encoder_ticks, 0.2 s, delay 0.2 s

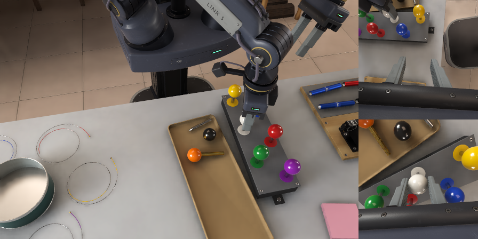R joints -24 48 -2 79 -19 62 155, 523 -34 81, 0 0 -100, -84 54 0, 34. L joints 37 18 50 105 -9 57 -88, 430 136 184, 8 -47 -88, -97 17 -18, 45. Torso joints 429. Camera 870 -350 664, -56 22 -80, 37 93 0
1772,2589,2021,2949,1830,2757,3817,34,2466,2254,2618,3244,1951,2697,1046,45,429

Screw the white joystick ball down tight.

1769,2587,2016,2953,1833,2755,3837,45,2467,2254,2618,3244,1952,2697,1045,45,429
